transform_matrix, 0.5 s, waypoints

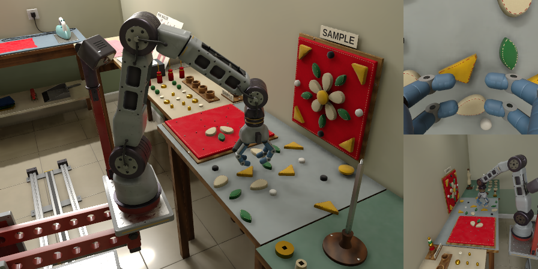R 698 -180 53, 0 1 -100, 99 -17 0, 33, tips 19 -25 131, 18 24 131, -18 24 130, -18 -24 130. Base. Camera 206 -1093 756, 28 82 -50, 93 -35 -5
matrix: 0.169 0.986 0.000 0.698 0.986 -0.169 0.006 -0.180 0.006 -0.001 -1.000 0.053; gripper: 0.033; thumb: 0.019 -0.025 0.131; index: 0.018 0.024 0.131; middle: -0.018 0.024 0.130; ring: -0.018 -0.024 0.130
base: 0.000 0.000 0.000

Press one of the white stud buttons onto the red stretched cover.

matrix: 0.155 0.988 -0.003 0.705 0.988 -0.155 0.001 -0.303 0.001 -0.003 -1.000 0.041
